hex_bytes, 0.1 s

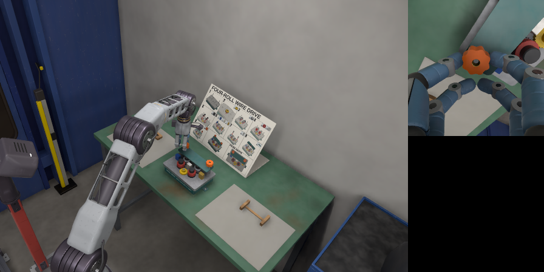R -13 1043 1145, 0 100 0, -14 0 -99, 29, tips 18 -22 148, 18 23 147, -18 9 143, -18 -8 143. Base. Camera 1156, 6 65 76, 100 -9 0

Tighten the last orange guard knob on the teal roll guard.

8018328067FD7FE55FC3B800800800800800800800800800800800800800800800
